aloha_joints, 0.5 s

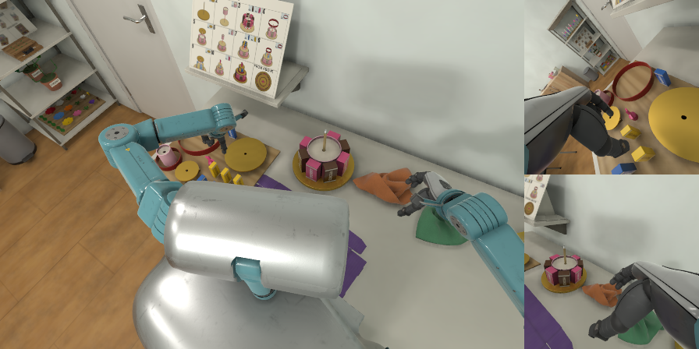R joints 73 44 -60 119 63 -69 65, 480 -79 293, -10 42 -90, 97 23 0, 81, tips 15 -2 124, 21 95 126, 4 95 125. L joints 47 86 -53 114 55 -101 123, 349 534 180, -4 -5 -100, 11 -99 4, 35, tips 15 -12 124, 15 -81 125, 6 -44 74. Torso joints 335. Base. Camera 12 -109 990, 35 44 -83, 65 -75 -12
[0.814, 1.507, -0.929, 1.996, 0.960, -1.768, 2.145, 0.36, 0.015, -0.012, 0.124, 0.015, -0.081, 0.125, 0.006, -0.044, 0.074, 1.274, 0.774, -1.054, 2.073, 1.092, -1.210, 1.126, 0.85, 0.015, -0.002, 0.124, 0.021, 0.095, 0.126, 0.004, 0.095, 0.125, 0.335, 0.000, 0.000, 0.000]

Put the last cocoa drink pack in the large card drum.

[0.711, 1.738, -1.023, 1.785, 1.125, -1.517, 2.047, 0.36, 0.015, -0.012, 0.124, 0.015, -0.080, 0.125, 0.006, -0.044, 0.074, 1.275, 0.774, -1.054, 2.072, 1.091, -1.211, 1.126, 0.85, 0.015, -0.002, 0.124, 0.021, 0.095, 0.126, 0.004, 0.095, 0.125, 0.335, 0.000, 0.000, 0.000]
